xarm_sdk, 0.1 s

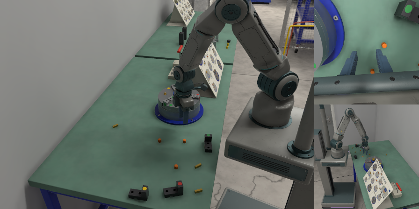R 396 106 934, 1 0 -100, -74 67 -1, 39. Base. Camera -47 1029 1679, 44 -71 -55, -86 -51 -4
arm.set_servo_cartesian([395.7, 106.4, 934.5, -179.6, 0.1, -132.0])
arm.set_gripper_position(302)
base.move(0.0, 0.0, 0.0)

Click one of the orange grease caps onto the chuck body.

arm.set_servo_cartesian([375.2, 138.8, 909.7, -179.9, 0.2, -126.0])
arm.set_gripper_position(251)
